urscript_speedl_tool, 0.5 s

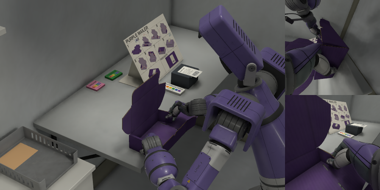R 124 1236 1716, -57 82 9, 3 -9 100, 0, tips 25 44 122, 19 54 126, 4 51 124, -12 45 120. L 3 1250 1495, -52 76 40, -55 6 -83, 6, tips 14 -37 124, 21 -57 125, 4 -58 125, -13 -59 121. Base. Camera 1273, 0 54 84, 100 0 0

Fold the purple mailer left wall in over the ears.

speedl(in_tool([-0.003, 0.000, 0.004, 0.00, 0.00, 0.00]), a=5) # right
rq_move(255) # right
set_thumb([0.000, 0.000, 0.000]) # right
set_index([0.000, 0.000, 0.000]) # right
set_middle([0.000, 0.000, 0.000]) # right
set_ring([0.000, 0.000, 0.000]) # right
speedl(in_tool([0.006, 0.000, 0.008, 0.00, 0.00, 0.00]), a=5) # left
rq_move(255) # left
set_thumb([0.000, 0.000, 0.000]) # left
set_index([0.000, 0.000, 0.000]) # left
set_middle([0.000, 0.000, 0.000]) # left
set_ring([0.000, 0.000, 0.000]) # left
set_base([0.000, 0.000, 0.000])
